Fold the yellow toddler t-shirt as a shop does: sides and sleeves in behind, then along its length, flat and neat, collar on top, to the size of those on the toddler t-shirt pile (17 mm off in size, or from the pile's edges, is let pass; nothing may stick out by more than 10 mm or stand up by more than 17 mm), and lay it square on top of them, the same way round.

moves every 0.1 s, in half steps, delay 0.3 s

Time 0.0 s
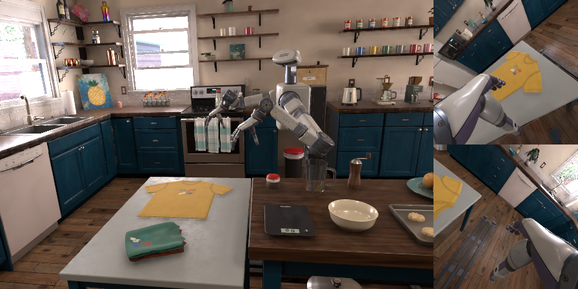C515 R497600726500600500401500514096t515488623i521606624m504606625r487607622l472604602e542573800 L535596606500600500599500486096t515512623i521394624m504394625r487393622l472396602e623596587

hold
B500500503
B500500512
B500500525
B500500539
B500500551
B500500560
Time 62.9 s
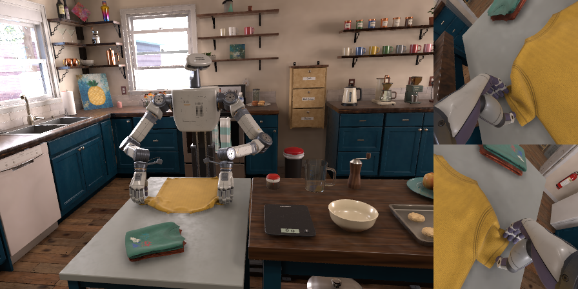C515 R402662599503598522486522403047t515516624i521578625m504577625r487578622l472580609e365615686 L505662590503598522514478597046t515484624i521423625m504422625r488422622l473420609e564612663

R488502498m499501500 L519502497m501500500
R488502500i499500500 L519502497i500499501
R486502499 L521502496
R486500499 L519502495
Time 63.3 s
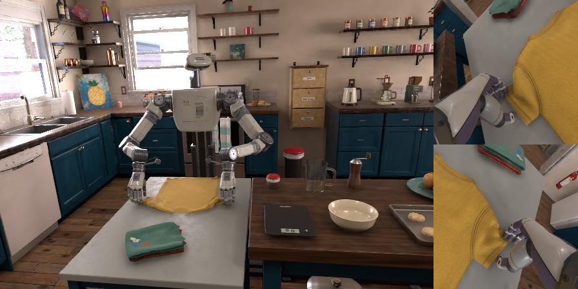C515 R400662599503598522486522403047t515516624i521578625m505578625r487578622l472580609e364615687 L508662589503598522514478596047t515484624i521422625m504422625r488422622l473420609e566612664

R486500497 L519504497m499499500
R486502497 L519504497
R486502497 L521504498
R488502498 L519504497
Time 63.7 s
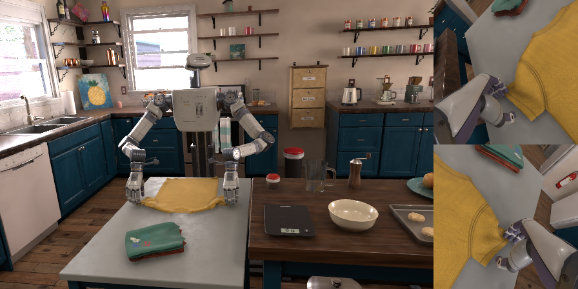C515 R398662599503598522486522403047t515516624i520577625m504578625r487578622l472580609e363614687 L511662589503598522514478596047t515484624i521422625m505423625r488422622l473420609e568611664

R490502498i501501499 L517504497
R490502498m501500500 L515504497
R492500499i501501500 L513504496
R494500499 L509504497
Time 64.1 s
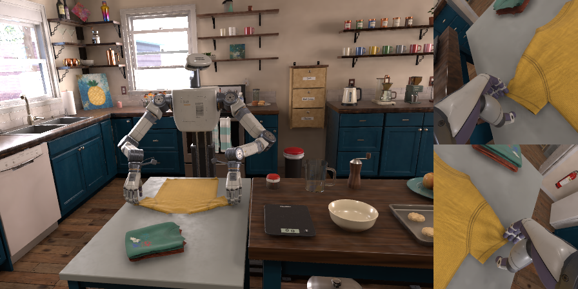C515 R395662599504598522486522403047t515516624i520577625m504578625r487578622l472580609e362614688 L515662588503598522514478597047t515484624i521422625m504422625r488422622l473420609e570610665

L506504499
Rm499500500
hold
Li500499500m500500501
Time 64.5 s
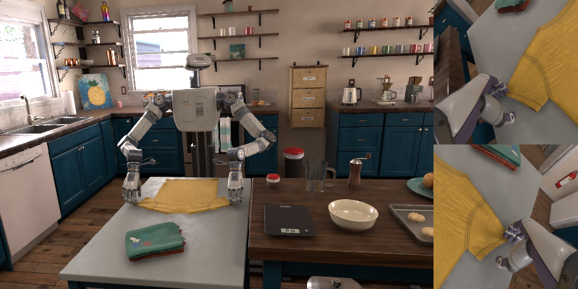C515 R393662599503598522486522403047t515516624i522578625m505578625r487578622l472580609e361613688 L517662588503598522514478596047t515484624i521422625m504422625r488422622l473420609e571610666

Ri499499500
R500498500 L502500500i500501500
R500490500500498500500 L502492500500500500500i500501500
R500480500t500501500l500499500 L500484502498502500500m501501500r500501500
R500472498498496502500e488486498 L498474502m500501499
R500468500496496501500t501503500i500499500m500499500r500495500l500494500 L495470503496504501500t500499500
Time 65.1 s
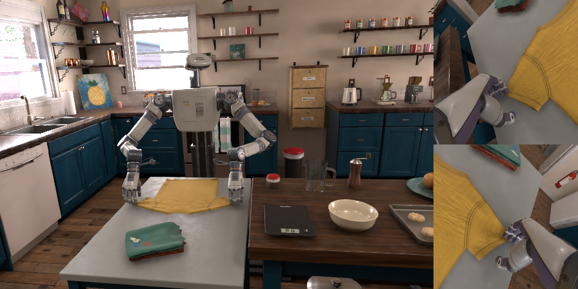C515 R393662599503598522486522404047t515516624i521577625m504577625r487578622l472580609e361613688 L517662588503598522514478596046t515484624i521422625m504423626r488422622l473420609e571610666

R498470500496496501500t501508500i500496500m500498500 L495468503496504501500
R500476500496494499500t500502500i500499500m500499500 L495474505496506501500i500501500r500501500l500501500
R500482498496492499500t500498500r500503500l500504500 L493474507498508500500
R500484498496490499500l500504500 L485478514498510502500
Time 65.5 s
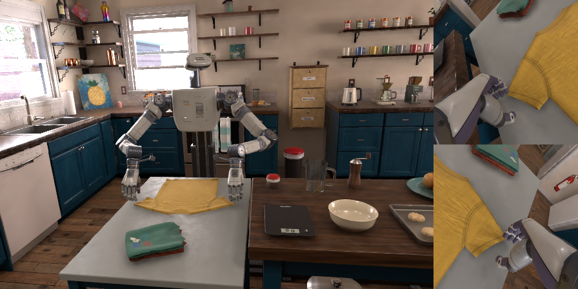C515 R393657598502598520488520403045t515517624i521577625m504577625r487577622l472578609e359611688 L517658588503598520516480597046t515484624i521423625m504424625r488422622l473420609e572608666

R500486498496486499500 L478478520496512501500
R500486498496482499500r501500500 L470478529496516501500m500501500
R502486498496480499500 L465476534496520501500
R502486498496478499500t500501500m500499500r500499500 L461478538498522502500t500499500i500501500r500501500l500501500
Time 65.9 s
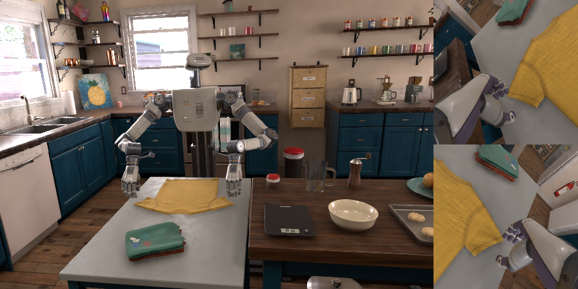C515 R393653598501598518493518402043t515518624i521576625m504576625r487576622l472578609e358610688 L515653589504598518521482596044t515483625i521424625m504424625r488423622l473421609e574607666

R503486496494474499500 L456478543498524502500
R501488496494472499500t500503500i500499500 L451478546495526503500t501496500i500502500
R501488496496470499500t500507499i500496500m500499500 L448480552495528503500t500499500i500501500e506496501
R501490496496470499500t500502500i500499500l500499500 L446482553497530504500
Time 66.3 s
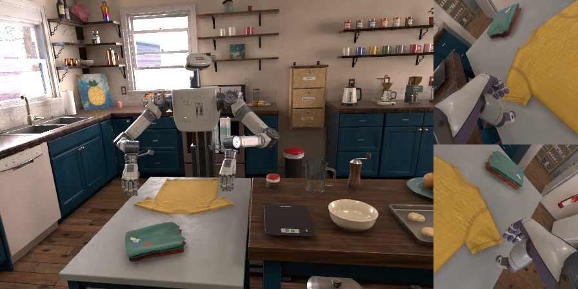C515 R393650598499599515508515401043t515518624i521576625m504576625r488576622l472578609e356609689 L508648597505599514535485593043t515483625i521424625m504424625r488424622l473422609e575607667

R503490496496468499500t500498500 L444482553498530502500
R503492496496468499500r500499500 L439482554498530502500m500501500r500501500l500501500
R503492496496468497500 L439484556498530502500
R503494496496468497500t500500501 L439488556497530504500
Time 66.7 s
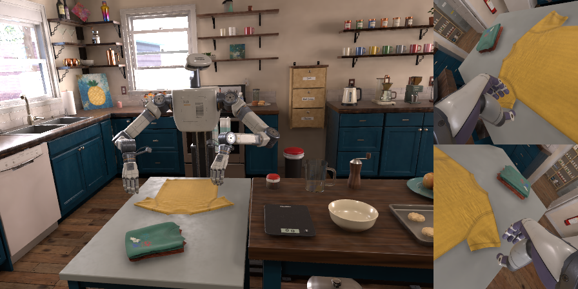C515 R394648597497599512526512404037t515522624i521573625m504575625r487576622l472578609e354607689 L499644606506599510550488586041t515481625i521425625m504424625r488424622l473422609e576606668

R501494496496468497500 L444490553497530504500t500499500
R503496496496470499500t500503500i500499500l500499500 L444494553497528504500
R503498496498472500500t500500499 L444494549498526502500
R503500496498472500500 L444498549500526502500
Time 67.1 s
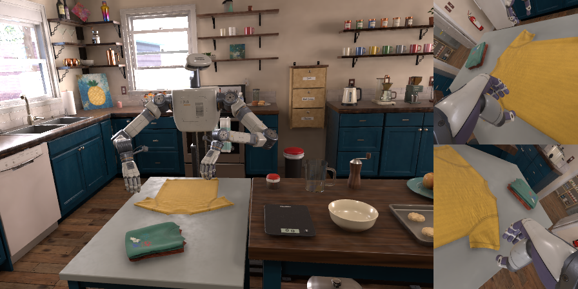C515 R394646596496600508549509413041t515519624i521575625m504575625r487575622l472577609e353605688 L485641618506600506569491572041t515481625i521425625m504425625r488425622l473423609e573608666

R503500496498472498500t500499500 L447500545500526502500
R502502498498472498500 L445506547500526502500
R503502496498472498500 L440508550500526502500
R503504496498472498500 L438510552499528504500
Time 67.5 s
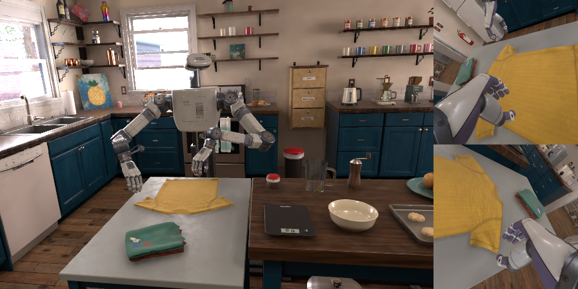C515 R394646595495600505565507425040t515520624i521574625m504575625r487575622l472577609e353604686 L475640628506600504581493558040t515481625i521425625m504425625r488425622l473423609e569611664

R505506497498470498500 L435510553499528504500
R505508497498468498500 L435514553499530504500
R505508497498468498500 L433514555500530502500
R503508494500470498500 L433516555500528502500
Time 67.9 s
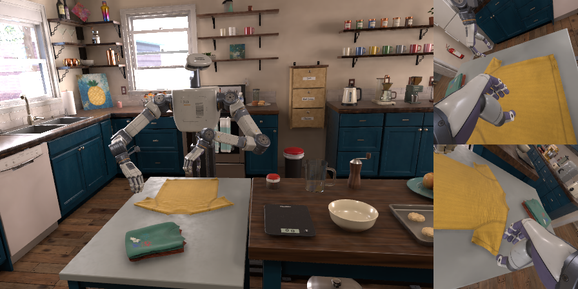C515 R395646594496600503579505439040t515520624i521574625m504575625r487575622l472577609e354603684 L463641638505600502590495542040t515481625i521425625m504425625r488425622l473423609e561614663

R505508497500470498500 L433518553499526504500
R505506497498472498500 L436520551499526504500
R505506497498472498500 L438518550499526504500
R505508497500474498500 L443516547500526502500
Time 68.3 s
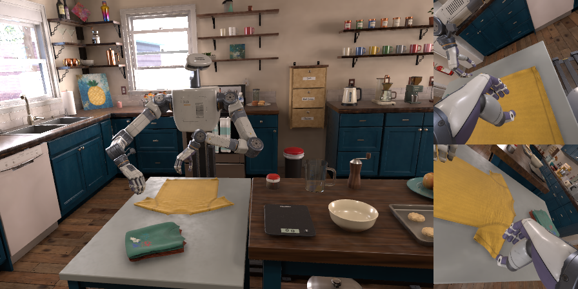C515 R396648594497600502589504455040t515520624i521574625m504575625r487575622l472577609e357603680 L451644647504600501597496526040t515481625i521425625m504425625r488425622l473423609e552618661

R505508495500476498500 L445516543500524502500
R503508496498478498500 L450514538500520502500
R502506498498480498500 L455514536502518502500
R502504498500484498500 L462510532502516502500
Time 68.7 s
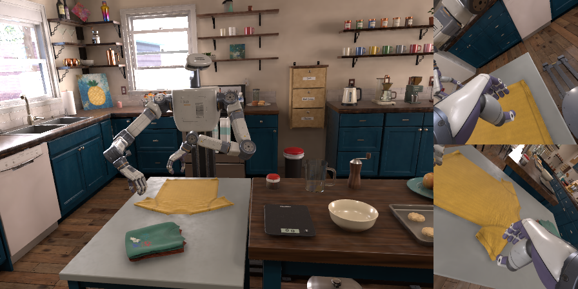C515 R397649593499600501597502475040t515520624i521574625m504575625r487575622l472577609e361602676 L438648658502600500600498506040t515481625i521425625m504425625r488425622l473423609e541621660

R502502498500486500500 L469508525500514502500
R502504498500490500500 L479506516500508502500
hold
hold
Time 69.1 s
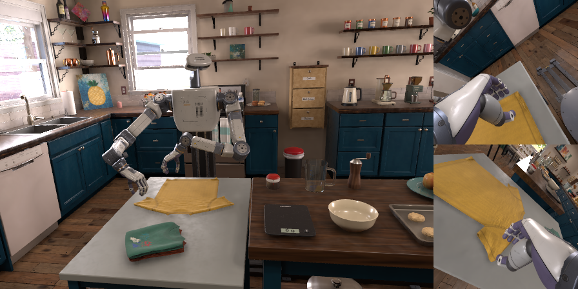C515 R398650592500600500599500486040t515520624i521574625m504575625r487575622l472577609e364601672 L430650664501600500600499495040t515481625i521425625m504425625r488425622l473423609e533623660

hold
R502504500 L500506498
R504512499 L498512498
R506520499500498500500 L496520497
R508524499 L494524497
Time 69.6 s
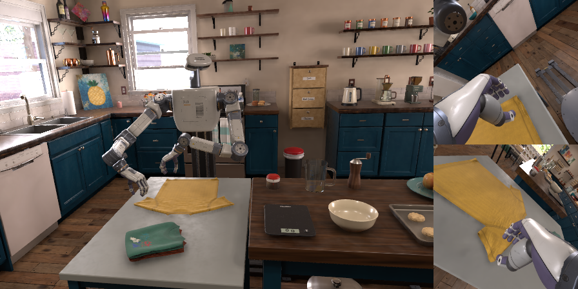C515 R398651592500600500600500491040t515520624i521574625m504575625r487575622l472577609e365601671 L427651667500600500600500491040t515481625i521425625m504425625r488425622l473423609e530623660

R508528501 L492526497
R508528501 L494526497500498500500
R506528499 L494526497
R504524499 L496524499
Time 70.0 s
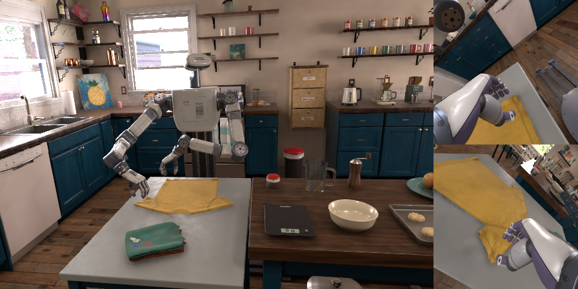C515 R399654592500600500600500492040t515520624i521574625m504575625r487575622l472577609e366602670 L427654666500600500600500491040t515481625i521425625m504425625r488425622l473423609e530624661

R502520498500498500500 L498522500
R500518500 L500518500
R502516500 L500516500
R502516500 L500516500
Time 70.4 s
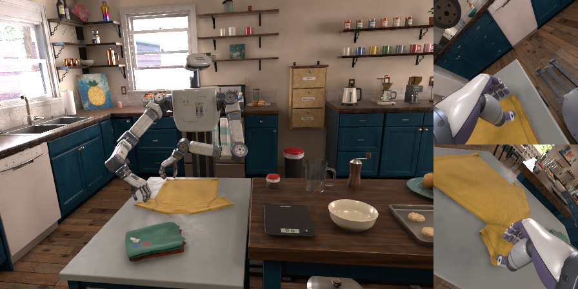C515 R400659592500600500600500492040t515520624i521574625m504575625r487575622l472577609e368603670 L426659666500600500600500492040t515481625i521425625m504425625r488425622l473423609e530625662

R500512500 L500514500
R500508500 L500510500
hold
R500502500
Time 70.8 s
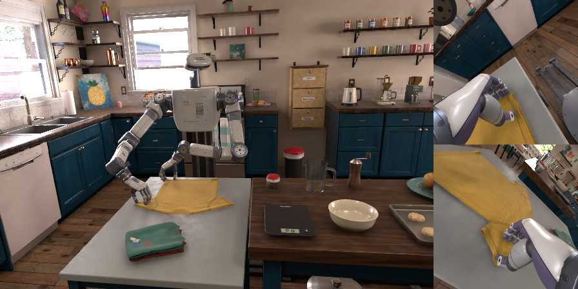C515 R401663592500600500600500493040t515520624i521574625m504575625r487575622l472577609e370604670 L425663666500600500600500492040t515481625i521425625m504425625r488425622l473423609e530626664

hold
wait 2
Rr500496500l500497500 L502504498r500504500l500504500
R500502498t501512498i500494499m500497500r500494500l500495500 L504504499t501488498i500506499m500502500r500506500l500506500
R502502498t502527492i500486497m500493498 L506504499t502473493i499514497m500507499
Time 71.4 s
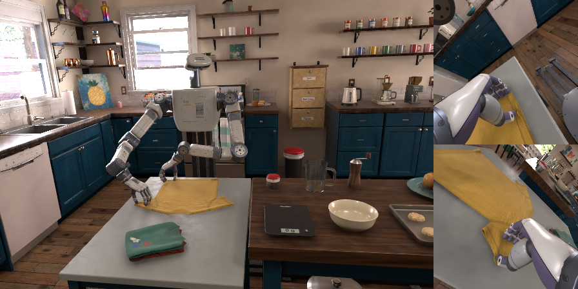C515 R401664592500600500600500493040t515520624i521574625m504575625r487575622l472577609e370604670 L425664666500600500600500492040t515481624i521425625m504425625r488425622l473423609e530626664

Rt504540484i500479494m500489497l501497500 L506504499t504460484i499522494m500511497
R502502500t504534484i500480494m500488497r500497500l501496500 L504502499t504464483i499520493m500512496r500504500l500504500
R502500500t503520491i499486496m501490498r500495500l500495500 L504500499t503479489i500515495m500510497r500506500l500506500
R504500501t502514494r500494500l500494500 L504500501t502486494i500514496m500507499l500506500
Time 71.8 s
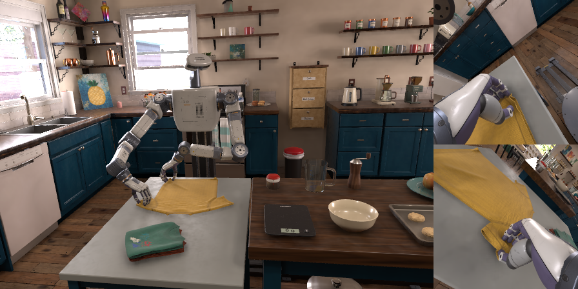C515 R401664592500600500600500493015t516537620i521564623m504570624r487569622l472572609e370604669 L426664666500600500600500492016t516463621i521435624m504430624r488430622l472428609e531626664

Rt502512495m500495499r500494500l500494500 L504500501t502485493i500516495r500505500l500505500
R504500499t502509497i500485496m500495500r500494500l500494500 L504500501t502486493m501506499r500504500l500504500
L506500499t502486494i499516495m501506499r500504500l500504500
R504500499i500484495m500495499r500496500l500497500 Lt501487494r500503500
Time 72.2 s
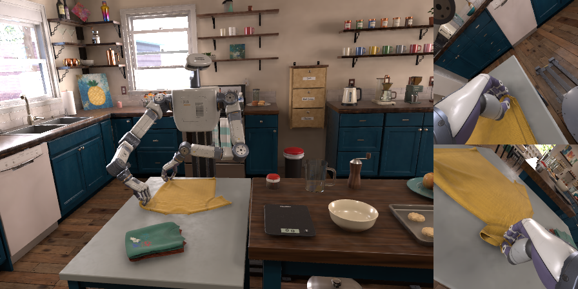C515 R401664592500600500600500493000t516550617i520562624m505561622r487564622l472566609e370605670 L427664665500600500600500492000t517452617i521438624m504438623r488436622l472434609e532626664

Rt502512495i499483494m500494498r500497500l500497500 L506502499t502482491i499519493m500508498r500503500l500503500
Lt502480489i499521492m500508497
R502502500t502517492i499481493m501493498r500498500l500498500 L506502499t503478488i499522492m500509497r500502500l500502500
R504502501t503522487i499476490m501491497l500498500 Lt503476486i498524491m500509497r500502500
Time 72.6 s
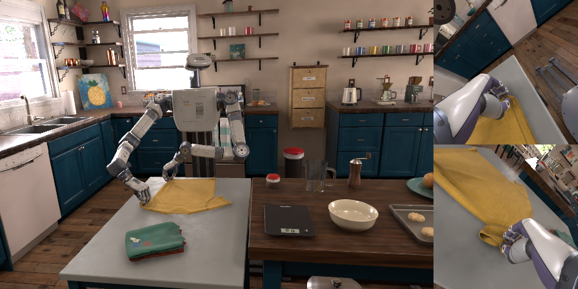C515 R402664592500600500600500493000t517549618i521562625m504559624r487558622l472561609e371605669 L428664665500600500600500492000t517452618i521438625m504439624r488441622l472439609e533626664

Rt504523486r500498500 L506502499t503475485i498524490m501510496r500502500l500502500
R504502499t503524485i497475489m500490495l500498500 Lt503474484i497525489m501510496r500503500l500502500
Rm500491496r500498500 L504502499i496525489m501511496l500502500
Rt503524485i495475490l500498500 Li491520491r500502500l500502500
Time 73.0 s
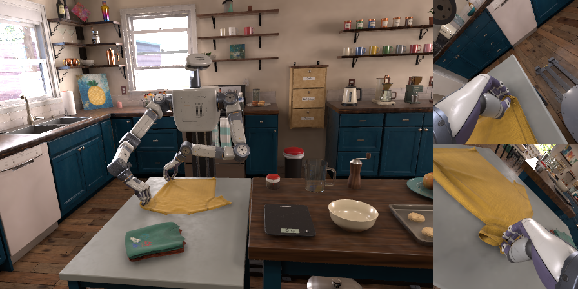C515 R403664592500600500600500493000t518550618i525561625m505557624r487556622l472558609e371605669 L429664665500600500600500492000t517452619i522438626m504441624r488443622l472441609e534626664

Ri500473489m501490496 Lt504475484i491520491m500512495r500502500
Rr500499500 Li492521491l501502500
Rt506525484i501472488m502489495r500498500l500499500 Li495523490
Lt508475484i500525489m502513494
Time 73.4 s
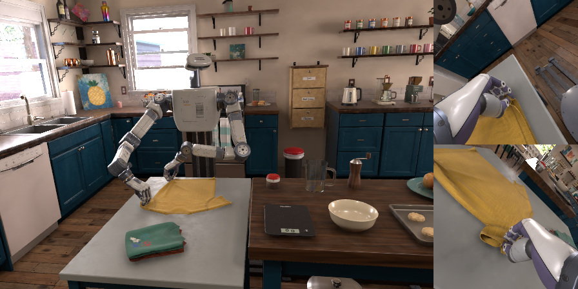C515 R403664592500600500600500493000t515551618i519562626m503557624r487554622l472556609e371605669 L429664665500600500600500492000t516450619i527442625m504441625r488445622l472444609e534626664

Lm502514494r500501499l500501500
hold
Lt508474484r500501500
hold
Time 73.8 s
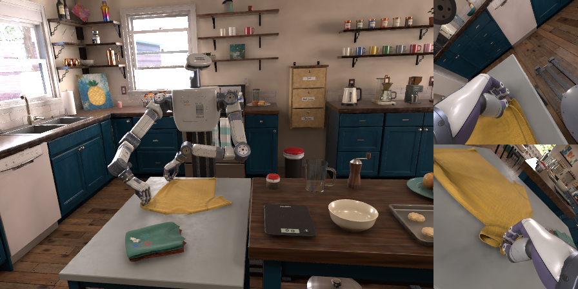C515 R403664592500600500600500493000t516550619i520561626m504557625r487552622l472555609e371605669 L429664665500600500600500492000t512449618i521441626m503440626r488447622l473445609e534626664

Lr500501500
Rt505526484 Li499526488
R500498500 L500500498500500502500
R500488500500500502500 L502498498r500501500l500501500
R502478500499500504500l501499500e486488501 L502496500499500504500t508473483m502515493
R504472501501500506500i499471487m500488494 L502492500501500506500
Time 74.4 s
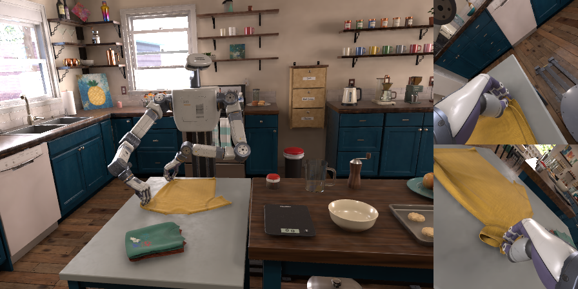C515 R403664592500600500600500493000t516551619i520562626m504557625r487552622l472554609e371605669 L429664665500600500600500492000t512449619i522441626m502440626r488448622l472446609e534626664

R508468499501500506500r500499500 L502492500501500506500
R512468500501500504500 L504492499501500506500r500501500
R516466499501500504500 L504492501501500508500
R518466499501500506500t504526483 L504490499501498508500
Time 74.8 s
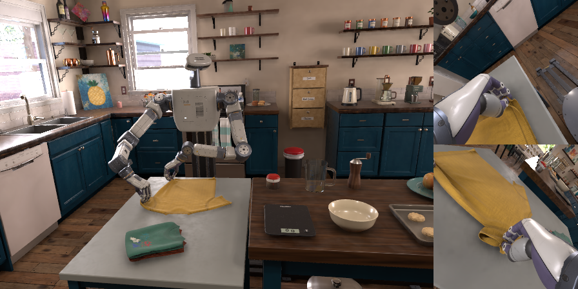C515 R403659592497600500600503493000t516551619i521562626m504557625r487552622l473554609e369603669 L430663665497600500600503492000t513449619i523442626m503440626r488448622l472447609e536626665

R523466498501500506500 L506490501501498508500
R527466499499500506500 L508490499501500508500
R531468497499498506500 L508490499501500508500
R535470498501498506500 L510490500501500508500
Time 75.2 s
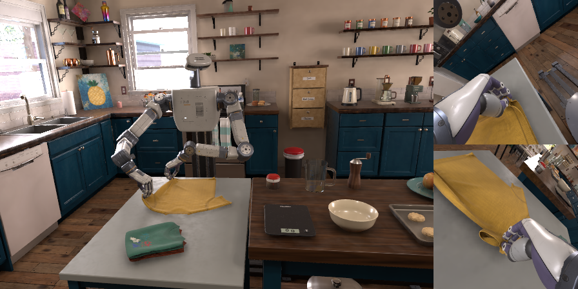C515 R406654592494600501600506493000t516551619i522562626m503555625r487551622l473554609e368601669 L430661665492600501599508493000t513449619i523442626m503440626r487448622l472447609e539626665

R539472499501500506500 L510492500501500508500
R543474500501500506500 L510494500501500508500
R543478498501500508500 L510494500500500510500
R545480498501500508500 L512494500500500510500
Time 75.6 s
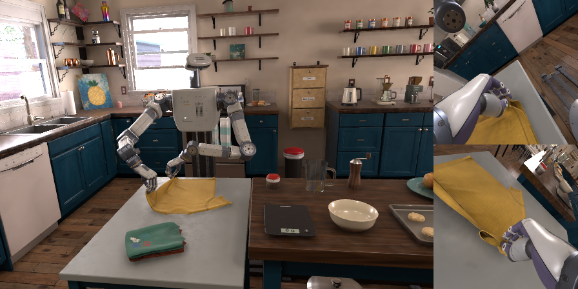C515 R413646591489599501599511493000t516551619i522562626m503555625r487551622l473554609e369599666 L432659665486599501599514493000t513449619i523442626m503440626r487449622l472447609e543625667

R547486498501500506500 L514494499501498508500
R547490498501500506500 L513496498501498508500
R547494496501498506500 L512498500501500508500
R545496498499498506500 L512498500501500508500
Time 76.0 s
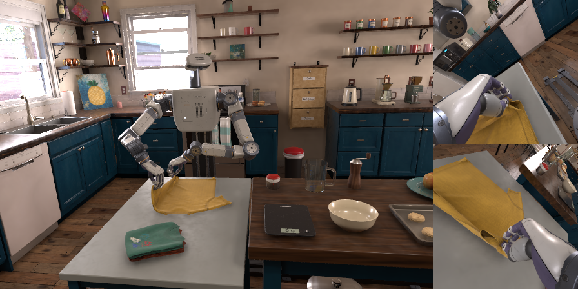C515 R421642591484599501598516493000t516551619i522562626m503555625r487551622l473554609e373598663 L434658665480598501598520493000t513449619i523442626m503440626r487449622l472447609e547625668

R545500498499500506500 L510498500501500508500
R541504499499500506500 L510500500501500508500
R539506499501500506500 L510500500501500508500
R535508498 L511502498501500506500
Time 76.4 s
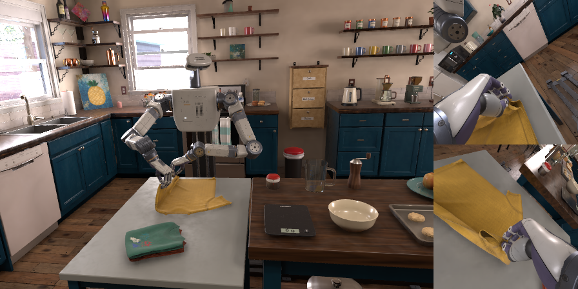C515 R430641591480598501598520494000t516551619i522562626m503555625r487551622l473554609e378597660 L436657665474597501596526494000t513449619i523442626m503440626r487449622l472447609e552624670

R533508498501500504500 L508502499501500506500
R527510499499500504500 L506502499
R520508500499500504500 L506502501499500504500
hold
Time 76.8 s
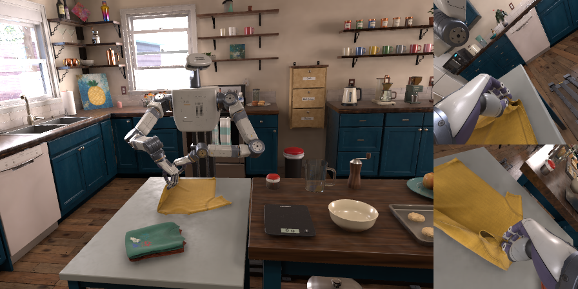C515 R438642590476597501597524494000t516551619i522562626m503555625r487551622l473554609e384597657 L438657665469595502595531494000t513449619i523442626m503440626r487449622l472447609e556623671

hold
hold
hold
hold
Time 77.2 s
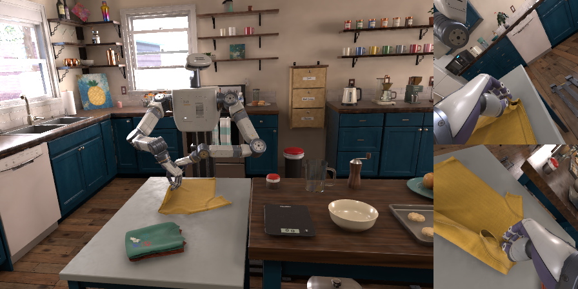C515 R441643590474597501596526494000t516551619i522562626m503555625r487551622l473554609e387597656 L439657665467594502594533494000t513449619i523442626m503440626r487449622l472447609e558623672

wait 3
R506504499500500502500 L504502499
R514510499 L508502499502498502500
R522514500501500504500 L512504500501498504500
R524514500501500504500 L510504500501500506500
